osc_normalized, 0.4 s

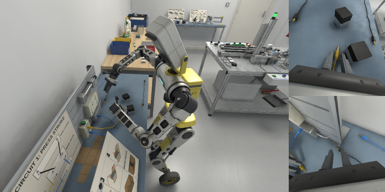R 480 -294 109, 54 29 -79, 48 -88 0, 23. L 367 -113 27, -21 -63 -74, -95 31 1, 24. Base. Camera 374 718 834, -17 -76 -62, -98 20 2

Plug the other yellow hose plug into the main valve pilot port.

[0.000, 0.000, 0.000, 0.000, 0.000, 0.000, 0.57, -0.014, -0.040, -0.054, 0.000, 0.000, 0.000, 0.57, 0.000, 0.000, 0.000]
